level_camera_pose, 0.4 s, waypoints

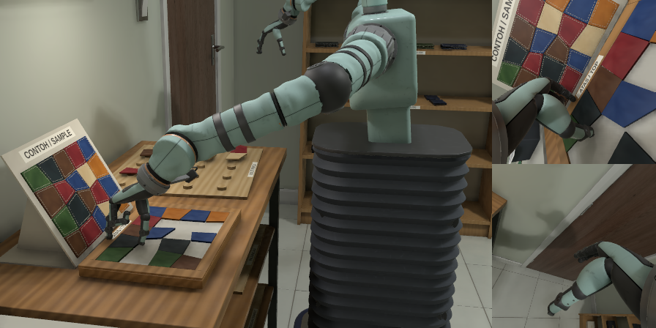R 86 211 1930, 0 100 0, -81 0 58, 81, tips 13 -10 103, 18 89 104, 3 90 105. L -229 450 963, -11 97 -22, 96 4 -29, 36, tips 13 -6 104, 13 -72 106, 5 -37 55. Base. Camera 486, 0 30 95, 100 0 0
R522553732500600500419500558081t500500500i500500500m500500500 L443612491489597478596504471036t500500500i500500500m500500500 B500500500

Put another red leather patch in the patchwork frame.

R522553733500600500419500558081 L443611491490597478596504471041t500503500i500497500m500500506 B500499500
